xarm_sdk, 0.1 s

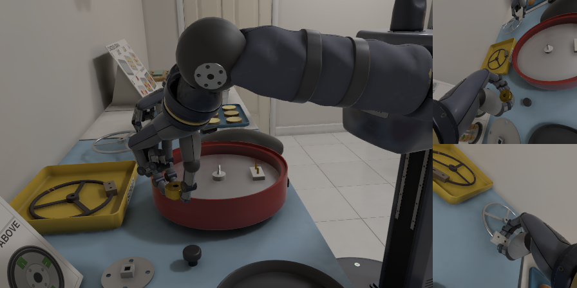R 656 -281 52, 15 -1 -99, 99 -8 15, 18, tips 15 29 124, 23 62 125, 6 62 125, -10 40 59, -21 40 53. L 669 247 139, 0 0 -100, -45 89 0, 23, tips 14 -27 124, 23 -65 125, 6 -66 125, -10 -43 55, -22 -41 51. Base. Camera 735 685 376, -26 -89 -36, -95 30 -4
right.set_servo_cartesian([655.9, -281.0, 51.6, 171.3, 0.0, 85.3])
right.set_gripper_position(164)
right.move_thumb(14.9, 28.7, 123.8)
right.move_index(22.9, 62.3, 125.4)
right.move_middle(5.5, 62.1, 125.2)
right.move_ring(-9.7, 40.0, 59.0)
right.move_little(-21.2, 39.9, 53.4)
left.set_servo_cartesian([668.6, 247.2, 139.3, 179.7, -0.1, -153.3])
left.set_gripper_position(204)
left.move_thumb(13.9, -27.3, 124.1)
left.move_index(23.0, -64.6, 124.7)
left.move_middle(6.0, -65.9, 125.1)
left.move_ring(-10.2, -42.8, 55.5)
left.move_little(-21.8, -41.5, 50.7)
base.move(0.0, 0.0, 0.0)

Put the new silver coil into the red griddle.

right.set_servo_cartesian([656.0, -281.3, 56.9, 171.1, 0.0, 85.3])
right.set_gripper_position(34)
right.move_thumb(17.9, 54.7, 114.2)
right.move_index(21.2, 48.1, 120.4)
right.move_middle(5.2, 48.3, 119.0)
right.move_ring(-9.8, 40.8, 57.4)
right.move_little(-21.0, 40.4, 52.5)
left.set_servo_cartesian([668.4, 247.2, 139.6, 179.7, -0.1, -153.3])
left.set_gripper_position(73)
left.move_thumb(14.4, -42.4, 120.0)
left.move_index(22.3, -59.0, 123.3)
left.move_middle(6.3, -56.0, 121.5)
left.move_ring(-10.4, -42.8, 55.6)
left.move_little(-21.1, -40.6, 51.3)
